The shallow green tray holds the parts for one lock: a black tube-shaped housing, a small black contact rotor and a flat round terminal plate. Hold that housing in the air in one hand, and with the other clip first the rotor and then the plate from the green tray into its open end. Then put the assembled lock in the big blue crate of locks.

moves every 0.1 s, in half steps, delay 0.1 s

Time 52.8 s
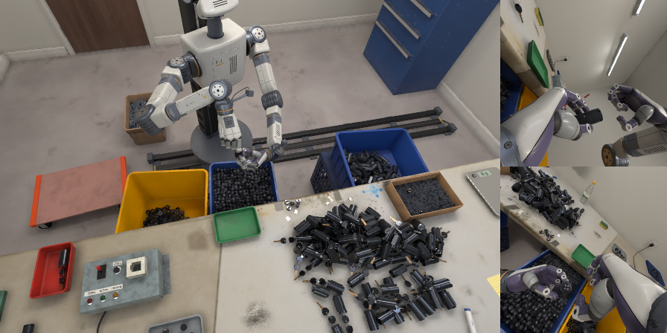C556 R488706417500600500530500405025t516519607i516575607m506544574r490541566l478539559e407695438 L496726421417444503504499600021t514469626i523432625m504433624r490464601l479462554e535750526

R396474442e416498526
R393478442e419500529
R415482455e439498525
R455490476e471500512
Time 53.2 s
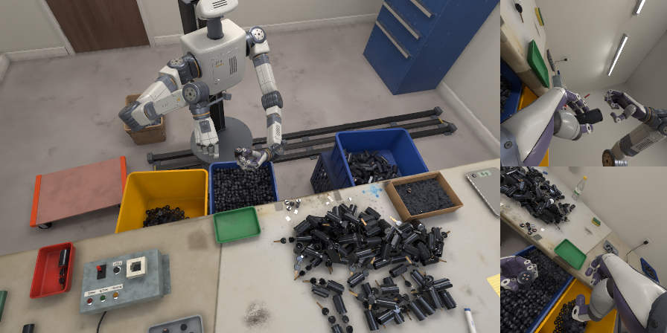C556 R468701406500600500530500405025t516519607i516575607m506544574r490541566l478539560e392695443 L495726421417445503504499600021t514469626i523432625m504433624r490464601l479462554e536751526

R489498494
hold
hold
hold
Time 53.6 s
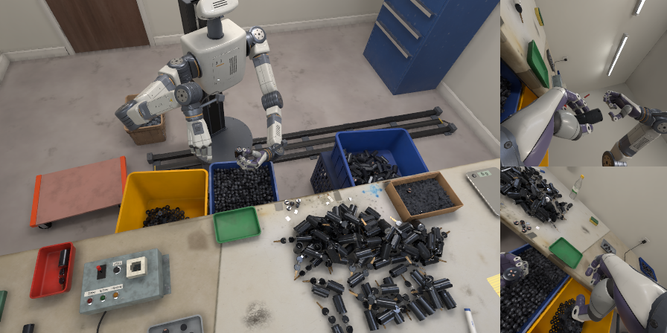C556 R465700404500600500530500405025t516519607i516575607m506544574r490541566l478539560e388695444 L496726421417444503504499600021t514469626i523432625m504433624r490464601l479462554e536750526

B502504498
B505510494
B509519489
B512527485
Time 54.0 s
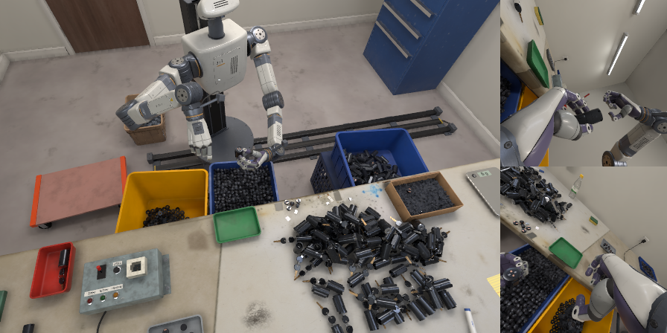C556 R465700404500600500529500404025t516519607i516575607m506544574r490541566l478539560e389695445 L496726421417445504505499600021t514469626i523432625m504433624r490464601l479462554e537750525

B515534481
B518540477
B520547474
B522554471
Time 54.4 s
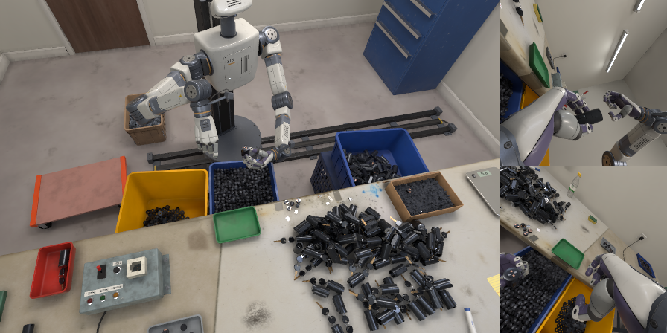C556 R472700408500600500523500403025t516519607i516575607m506544574r490541566l478539560e397695452 L503726423417445509511499599021t514469626i523432625m504433624r490464601l479462554e549750525

B523559468
B522563466
B521567464
B521569463
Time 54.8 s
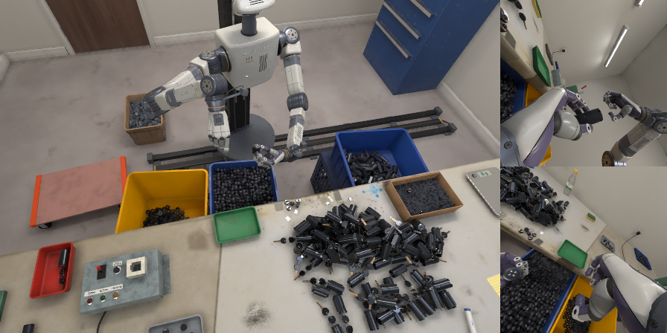C556 R482700415500600500514500401025t516519607i516575607m506544574r490541566l478539560e411695465 L515726427419444517520499598021t514469626i523432625m504433624r490464601l479462554e569750523

B520571463
B517571464
B515570464
B513568464
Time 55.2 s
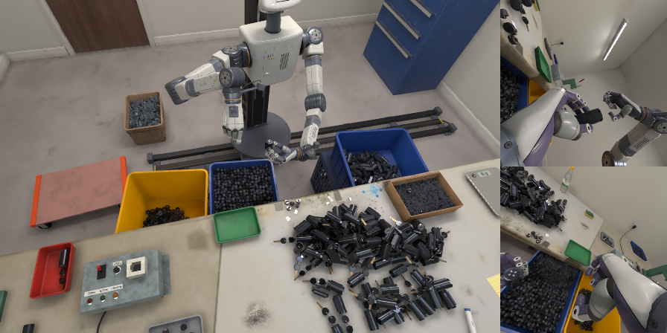C556 R495700424500600500503500400025t516519607i516575607m506544574r490541566l478539560e429695482 L529726433421444525531499595021t514469626i523432625m504433624r490464601l479462554e593750523

B510564467
B508561469
B506555472
B505549475
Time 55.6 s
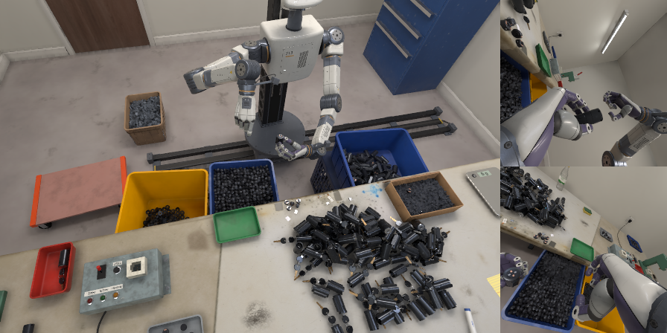C556 R506700434500600500494500400025t516519607i516575607m506544574r490541566l478539560e447695498 L541726439424444533540499592021t514469626i523432625m504433624r490464601l479462554e613750522

B503542478
B501535482
B501527486
B501518491
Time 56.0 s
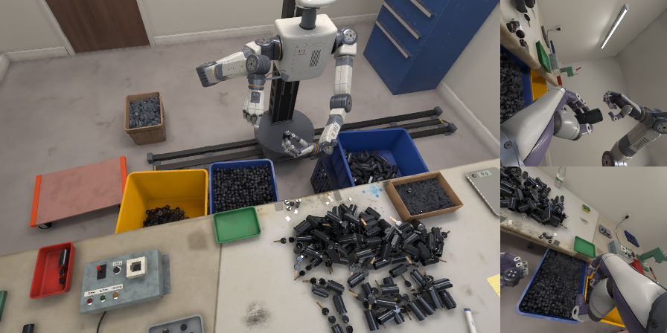C556 R513700442500600500488500401025t516519607i516575607m506544574r490541566l478539560e459695509 L548726444426444537545499589021t514469626i523432625m504433624r490464601l479462554e627750523

B500509495
hold
hold
hold
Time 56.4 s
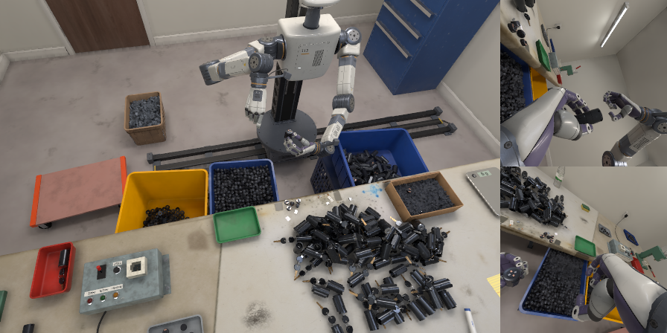C556 R514700443500600500486500401025t516519607i516575607m506544574r490541566l478539560e462695512 L549726445426445538546499589021t514469626i523432625m504433624r490464601l479462554e630750523

hold
hold
hold
hold
L504504499499500499500
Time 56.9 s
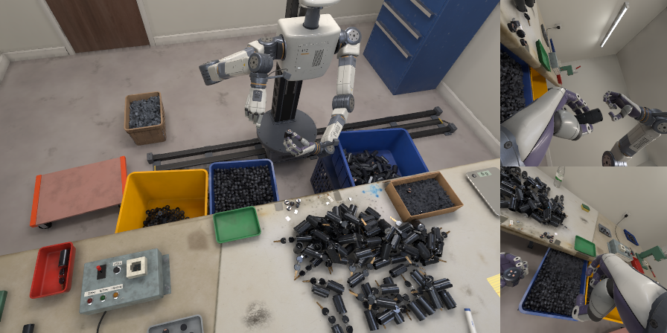C556 R514700443500600500486500401025t516519607i516575607m506544574r490541566l478539560e462695512 L549726445426445538546499589021t514469626i523432625m504433624r490464601l479462554e630750523

L526522496494496487500e537498497
L552542492487492474500e571494493
L569556490484488464500e590494496
L571558490484490464500e576498505
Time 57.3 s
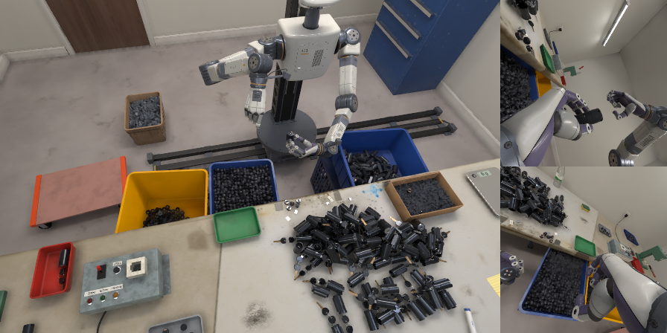C556 R514700443500600500486500401025t516519607i516575607m506544574r490541566l478539560e462695512 L553731445421453538544499590021t514469626i523432625m504433624r490464601l479462554e637750522

L573560492483490462500e564506513
L576558492485490462500e563506514
L583558494484490461500e571498517
L585560497485490462500e576492516
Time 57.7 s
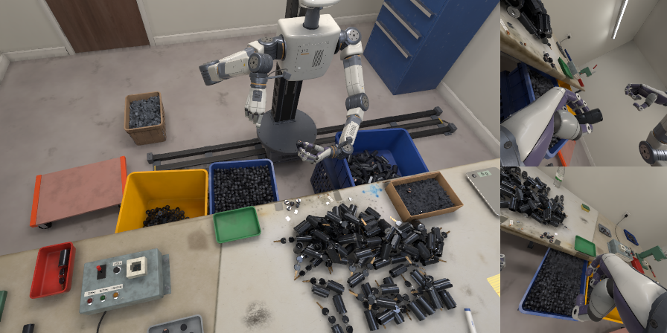C556 R514700443500600500486500401025t516519607i516575607m506544574r490541566l478539560e462695512 L567743443409478536537499593021t514469626i523432625m504433624r490464601l479462554e651751524

L587558498485490462500
L588558500487490461500
L594554500487492461500
L596554503487492461500
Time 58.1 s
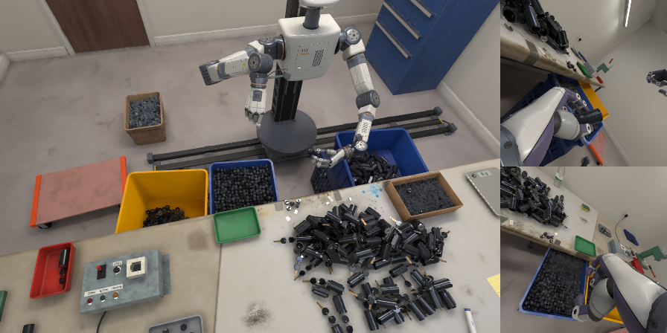C556 R514700443500600500486500401025t516519607i516575607m506544574r490541566l478539560e462695512 L584756442405506530530499595021t514469626i523432625m504433624r490464601l479462554e665749528

L599552506488492462500e571478526
L601552509488492462500e570474528
L606548511490494461500
L608546514490494461500
